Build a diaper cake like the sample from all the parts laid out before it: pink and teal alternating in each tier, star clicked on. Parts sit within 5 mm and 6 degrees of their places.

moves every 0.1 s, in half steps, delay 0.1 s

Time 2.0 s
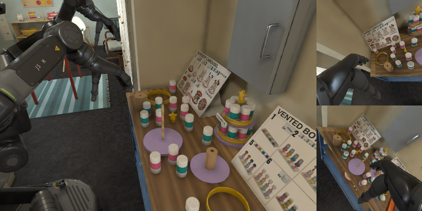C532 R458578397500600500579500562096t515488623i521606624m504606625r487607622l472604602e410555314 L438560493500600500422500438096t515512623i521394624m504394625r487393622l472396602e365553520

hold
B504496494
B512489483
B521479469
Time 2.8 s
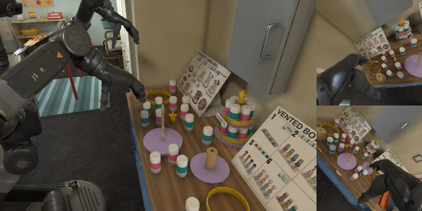C532 R472577376500600499587500550096t515488623i521606624m504606625r487607622l472604602e413555303 L466559474500600500413500450096t515512623i521394624m504394625r487393622l472396602e394553513

B544453432
B542455436
B538460443
B532466451
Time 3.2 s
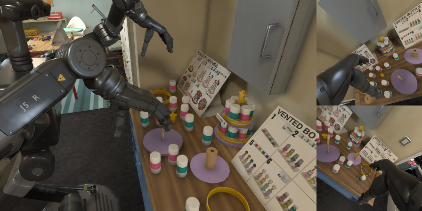C532 R488578346500600500595500533096t515488623i521606624m504606625r487607622l472604602e415555285 L500560443500600500406500467096t515512623i521394624m504394625r487393622l472396602e436552495

B523476464
L492496507 B514486479
hold
hold
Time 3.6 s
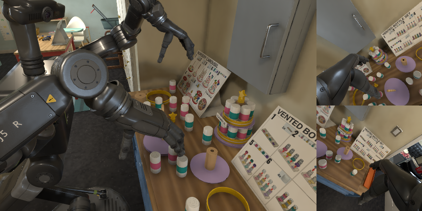C532 R492578330500600500597500524096t515488623i521606624m504606625r487607622l472604602e414555274 L514559426500600500403500476096t515512623i521394624m504394625r487393622l472396602e458552482

R496496506500500500500
hold
hold
hold
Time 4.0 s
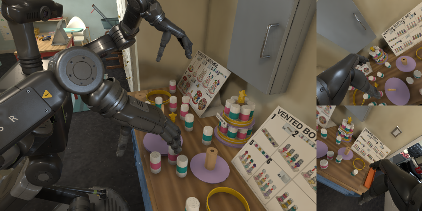C532 R492577331500600500597500524096t515488623i521606624m504606625r487607622l472604602e414555274 L513559427500600500403500476096t515512623i521394624m504394625r487393622l472396602e458552481

hold
hold
L497498503
hold
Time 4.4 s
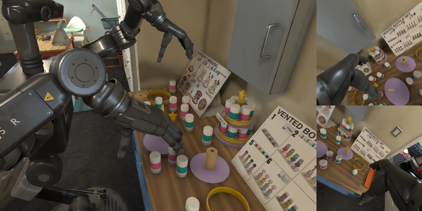C532 R492577331500600500597500524096t515488623i521606624m504606625r487607622l472604602e414555274 L513559427500600500403500476096t515512623i521394624m504394625r487393622l472396602e458552481

R500498500 Li501500500m501500500r500516501l500505502
Li502500500r500544493l502529507
Li502500500m502500500r502562465l506558491
Lr503548448l507558463
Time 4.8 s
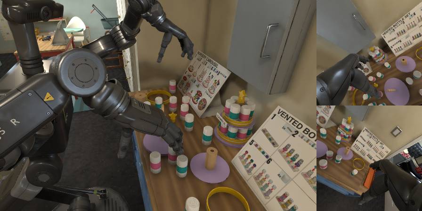C532 R492578331500600500597500524096t515488623i521606624m504606625r487607622l472604602e414555274 L513559427500600500403500476096t515512623i522395624m505394625r487425619l473414608e458552481

Lr502520457l505533455
Lr501504481l501507467
Lr500500497l500500489
Lr500500498l501500498
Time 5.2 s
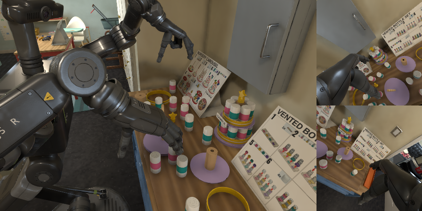C532 R492577331500600500597500524096t515488623i521606624m504606625r487607622l472604602e414555274 L513559427500600500403500476096t515512623i523394624m506394625r490460571l478461563e458552481

Ri499500500m500496500 Lr500500495l500500498
Ri497500500m500476497r500484501l500495502 Lr500499496
Ri496500500m501449480r500456492l502471507 Lr500500498l500500498
Ri495500500m502445456r502438465l506442491 Lr500500499
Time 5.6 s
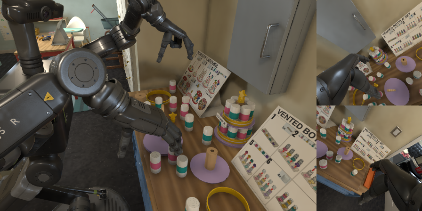C532 R492577331500600500597500524089t515488623i518606624m504579621r487587622l472595606e414555274 L513559427500600500403500476096t515512623i523394624m506394625r490460567l478461560e458552481

Rm502466456r503452448l507442463
Rm501488473r502478457l505467455
Rr501497480l501493467
Rm500499495r500500495l500500489
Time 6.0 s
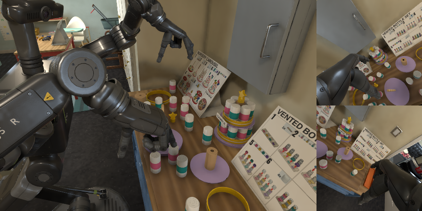C532 R492577331500600500597500524072t515488623i515605624m506544578r490539571l479538568e414555274 L513559427500600500403500476096t515512623i523394624m506394625r490460566l479461560e458552481

Rr500500498l501500498
Rr500501497l500500498
Rr500501497
Rr500500498l500500498
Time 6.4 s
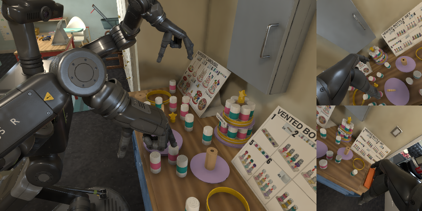C532 R492577331500600500597500524072t515488623i515605624m506544574r490540567l478539560e414555274 L513559427500600500403500476096t515512623i523394624m506394625r490460566l479461560e458552481

R499498503r500500499
R501504504502498499500
R504514507504494501500e512526492
R508526512507490502500e524542488
R515536520509484503500e538556488 L499498503
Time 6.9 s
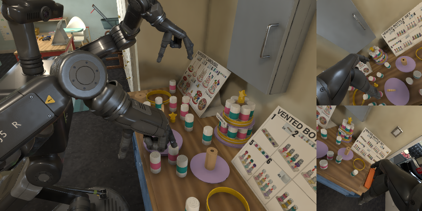C532 R492579331500600502596500526072t515488623i515605624m506544574r490540566l479539560e417559273 L513559427500600500403500476096t515512623i523394624m506394625r490460566l479461560e458552481

R519546534512478505500e549566489
R522552550514472504500e563580493
R521554567511466503500e576580501
R519554586509460501500e588578512
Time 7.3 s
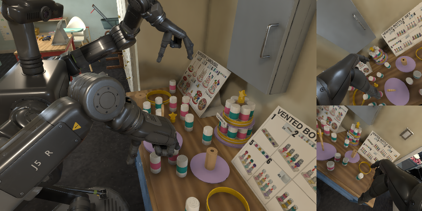C532 R496589339496599510591500541072t515488623i515605624m506544574r490540566l479539560e429574272 L513559427500600500403500476096t515512623i523394624m506394625r490460566l479461560e458553481

R516552602506456500500e596568524 Le499498496
R511546614504452499500e601556535
R503536621500450494500e600540544
R495530621496450493500e601528554
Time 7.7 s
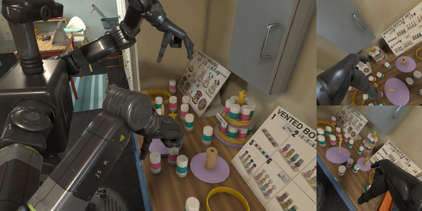C532 R499598356492599512577498564072t515488623i515605624m506544574r490540566l479539560e444584277 L513559427500600500403500476096t515512623i523394624m506394625r490460566l479461560e458552481

R485524618493452492500e594516556
R481518605493456490500e581506558
R478514589492462488500e565498551
R479510572493468490500e552494544
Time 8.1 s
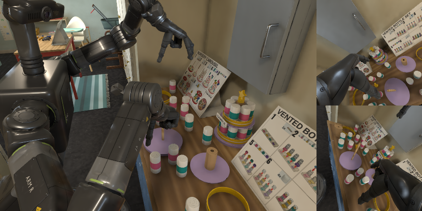C532 R497604378495600505552498585072t515488623i515605624m506544574r490540566l479539560e463588288 L513559427500600500403500476096t515512623i523394624m506394625r490460566l479461560e458553481

R483506552493476492500e538490534
R488504533496486495500e524496524
Re510500512
R496498506500498500500
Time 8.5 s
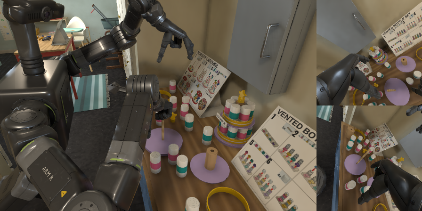C532 R494606389500600500537500593072t515488623i515605624m506544574r490540566l479539560e471587296 L513560427500600500403500476096t515512623i523394624m506394625r490460566l479461560e458553481

hold
hold
hold
hold
hold
R496496501
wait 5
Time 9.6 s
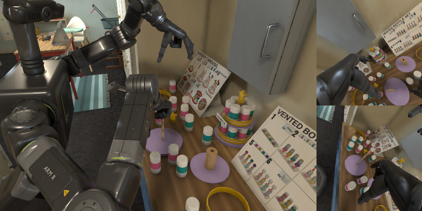C532 R494606389500600500536500593072t515488623i515605624m506544574r490540566l479539560e471587296 L513559427500600500403500476096t515512623i523394624m506394625r490460566l479461560e458553481

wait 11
R497504503499494498500t500505502i500489502 L492508515t500495501i501509501m500506500e493494519
R497516503499488498500t500511502i500483502 L488518529t500489501i501514501m500511500e486498542
R497532503500478500500t500511501i500484501 L480534555501500497500t500489501i500514500m500512500e472498576
R497544503500470500500t500512500i500489500 L475550573501500496500t500488500i500511500m500512500e458496597
R498552501500464500500t500510500i500496500 L469560588501500496500t500488500i500512500m500512500e443494611
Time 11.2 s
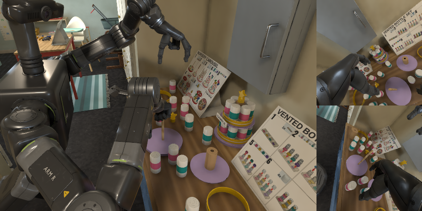C532 R494610389500600500526500597052t515499625i515588626m506544574r490540566l479539560e471590296 L511564433501600501403501476079t515501624i524410625m506405625r490460566l479461560e453552494

R496556501500462500500t500511500i500495500 L467564593499500496500t500487500i500513500m500512500e444514606
R498560501500462500500t500503500i500495500l500500499 L465566593501500496500t500487500i500512500m500512500e446538601
R498558501500460500500t500512500i501485499m500500498r500500498l500501498 L467568593t500489500i500512500m500512500e449554592
R498554501499462498500t500501500i500499500m500499500r500500501l500501500 L468566592501500497500t500490500i500512500m500512500e443552585
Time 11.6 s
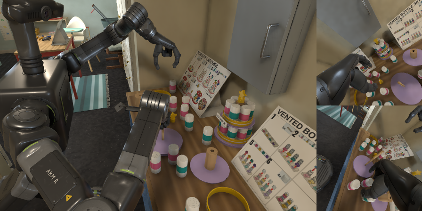C532 R493620390500600500504500600040t515509625i515583626m506544574r490540566l479539560e470594296 L505576449504600501403504476052t515488624i524423625m506419625r490460566l479461560e445555509

R498552501499464498500i500501500m500500501r500500501 L469566594501500497500t500491500i500507500m500512500
R496538501500472500500t500498499i500507500r500500501l500500501 L467564593501500496500t500490500i500505500m500505500
R498526501500482500500i500503500 L467566593501500496500t500491500i500503500m500505500
R496512501500490500500t500501500 L467566593501500496500t500496500m500504500
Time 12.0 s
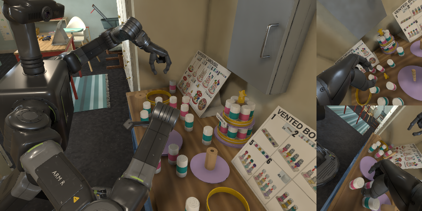C532 R493631389500600500479500598036t515511624i515581625m506544574r490540566l478540560e471599298 L498591469507600501403507476026t515474624i524434625m506432625r490460566l479461560e428568529

L468566592501500496500t500500499m500501500
L468566592501500496500t500496499i500503499m500503499r500500499l500500499
L468566592501500496500t500499500i500501500m500501500r500499500
R500498500 L467566593501500496500t500497500i500501500m500502500r500500499
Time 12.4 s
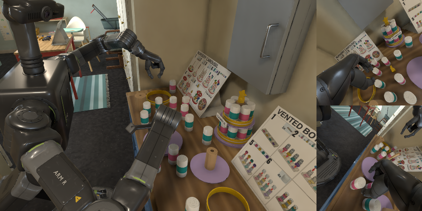C532 R493632390500600500476500597036t515512625i515582625m506544575r490540566l478540560e471600298 L493603485510600502403510476020t515471624i524437625m506435625r490460566l479461560e414576537

L467566593501500496500t500494499i499503500m500504499r500500498l500499498
L468566592503500495500t500501500i500499500m501500500r500500501l500500501
L468566592m500499500r500500501
L468566590501500496500
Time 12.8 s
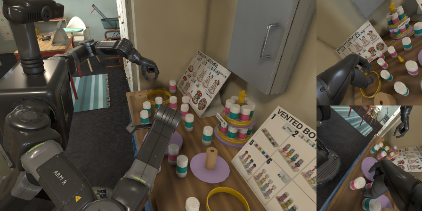C532 R493632390500600500476500597036t515512625i515582625m506544575r490540566l478540560e471600299 L486618505513599503404513476015t515468624i523438625m506438625r490460565l478461559e388583542

L468566590501500496500
L469564588501500496500
L473558580501500496500
L478544564501500496500
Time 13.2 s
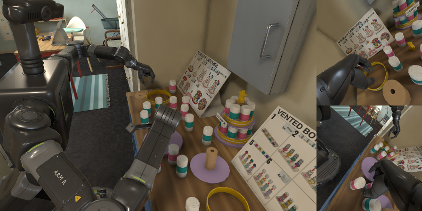C532 R493632390500600500476500597036t515512625i515582625m506544575r490540566l478540560e471600299 L480631523515599503404516476019t515471624i524436625m506436625r490460566l478461560e373583541

L484528543
L492514519
L497504505
hold
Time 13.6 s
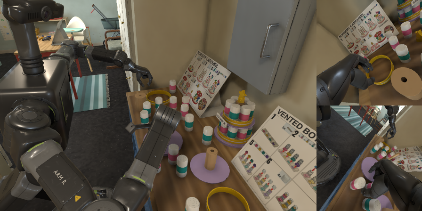C532 R493632390500600500476500597036t515512625i515582625m506544575r490540566l478540560e471600299 L477636531517598503404517476019t515471624i524436625m506436625r490460566l478461560e369583541

hold
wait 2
R501500496 L499496496
hold
hold
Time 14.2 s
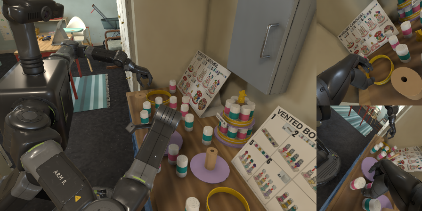C532 R493632390500600500476500597036t515512625i515582625m506544575r490540566l478540560e471600298 L477636530517598504404517477019t515471624i524436625m506436625r490460566l478461560e369583541

R499498498
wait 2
L501514497
L501534497
L501564496
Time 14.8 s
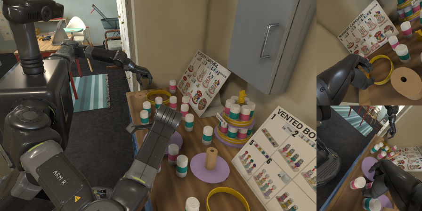C532 R493632389500600500476500597036t515512625i515582625m506544575r490540566l478540560e471600298 L477637530517598504404517476019t515471624i524436625m506436625r490460566l478461560e370583541

L499580496
L499582496
L499572498502500499500t500498500i500502500m500502500
L499556498t500496500i500505500m500504500
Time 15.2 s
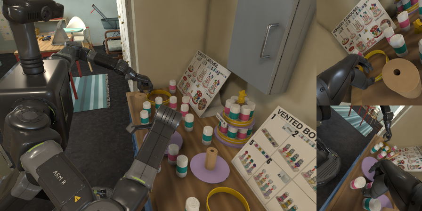C532 R494632389500600500476500597036t515512625i515582625m506544575r490540566l478540560e471600298 L477653530517599504404517477019t515471624i524436625m506436625r490460566l478461560e374586541

L499542498m500504500
L499522498t500497500i500505500m500505500
Lt500497500i500505500m500505500
L499500498t500497500i500505500m500505500
